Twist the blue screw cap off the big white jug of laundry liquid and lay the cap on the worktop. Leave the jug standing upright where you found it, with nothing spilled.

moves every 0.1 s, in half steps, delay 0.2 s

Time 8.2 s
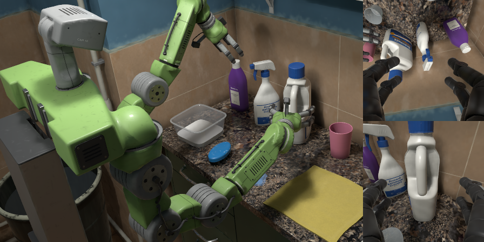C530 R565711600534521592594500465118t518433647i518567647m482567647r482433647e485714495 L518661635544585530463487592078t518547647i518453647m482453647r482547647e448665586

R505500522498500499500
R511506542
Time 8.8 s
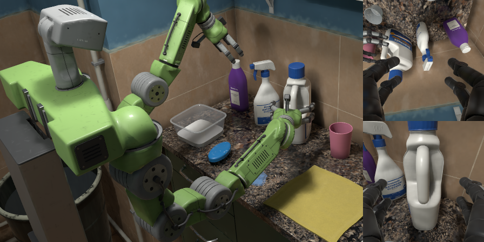C530 R568713611534521592594500465118t518433647i518567647m482567647r482433647e491709504 L518661635544585530463487592078t518547647i518453647m482453647r482547647e448665586

R517508548t500504500i500498500m500498500r500502500
R510504532t500510500i500492500m500492500r500508500
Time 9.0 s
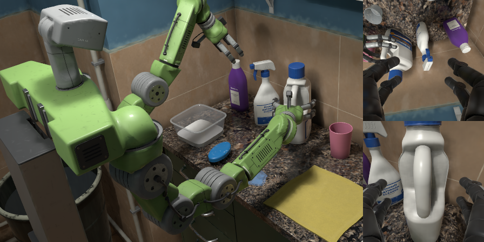C530 R571714620534521592594500466118t518433647i518567647m482567647r482433647e495706509 L518661635544585530463487592078t518547647i518453647m482453647r482547647e448665586

R506502520t500512500i500489500m500489500r500511500
R502500508t500509500i500489500m500489500r500511500
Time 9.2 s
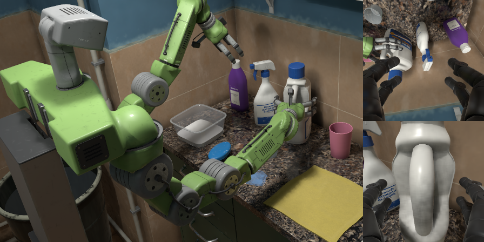C530 R573715625534521592594500466115t518435647i518566647m482566647r482434647e497703513 L518661635544585530463487592078t518547647i518453647m482453647r482547647e448665586

R499498502t500506500i500489500m500489500r500511500
Rt500504500i500489500m500489500r500511500
